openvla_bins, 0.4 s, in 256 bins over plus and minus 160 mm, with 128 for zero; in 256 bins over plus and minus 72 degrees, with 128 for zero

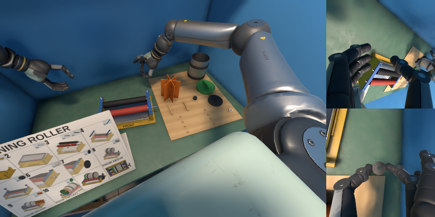R -124 -224 737, -56 38 74, -42 -90 14, 23, tips 0 -24 145, 23 80 144, 0 16 147, -23 79 145. L -485 -141 601, 38 19 91, 60 -80 -8, 38, tips 0 29 145, 23 -27 147, 0 -27 147, -23 -27 146. Base. Head -27 54. Camera 1414, 0 -59 -81

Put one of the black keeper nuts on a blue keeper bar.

57 166 93 118 129 134 16 128 128 128 128 128 128 128 128 128 128 129 128 128 128 128 128 128 128 78 128 128 128 128 128 128 128 128 128 128 128 128 128 128 128 128 128
